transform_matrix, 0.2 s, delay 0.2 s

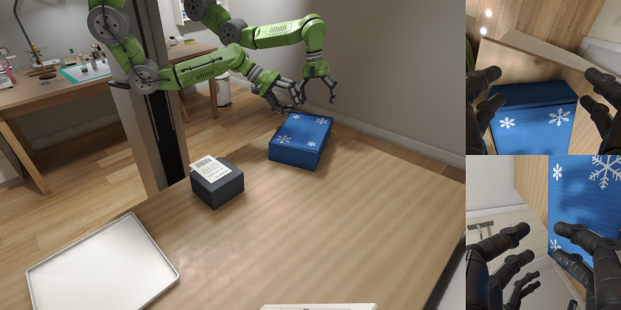R 549 27 166, 84 2 -54, -54 -2 -84, 25, tips 19 -22 146, 18 19 146, -18 19 146, -18 -19 146. L 593 205 118, 21 -1 -98, 98 1 21, 92, tips 19 54 147, 18 -55 146, -18 -54 147, -18 55 147. Base. Camera 773 -767 554, -41 69 -59, 88 48 -6
right matrix: 0.032 -0.537 0.843 0.549 -0.999 -0.020 0.025 0.027 0.004 -0.843 -0.538 0.166; gripper: 0.025; thumb: 0.019 -0.022 0.146; index: 0.018 0.019 0.146; middle: -0.018 0.019 0.146; ring: -0.018 -0.019 0.146
left matrix: -0.009 0.978 0.207 0.593 1.000 0.011 -0.007 0.205 -0.009 0.207 -0.978 0.118; gripper: 0.092; thumb: 0.019 0.054 0.147; index: 0.018 -0.055 0.146; middle: -0.018 -0.054 0.147; ring: -0.018 0.055 0.147
base: 0.000 0.000 0.000

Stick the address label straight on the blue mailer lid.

right matrix: 0.033 -0.532 0.846 0.543 -0.999 -0.016 0.028 0.022 -0.001 -0.846 -0.533 0.169; gripper: 0.027; thumb: 0.019 -0.021 0.146; index: 0.018 0.021 0.147; middle: -0.018 0.022 0.147; ring: -0.018 -0.022 0.147
left matrix: -0.009 0.977 0.213 0.587 1.000 0.010 -0.001 0.201 -0.003 0.213 -0.977 0.122; gripper: 0.093; thumb: 0.019 0.053 0.147; index: 0.018 -0.054 0.146; middle: -0.018 -0.055 0.147
base: -0.084 -0.042 -0.135
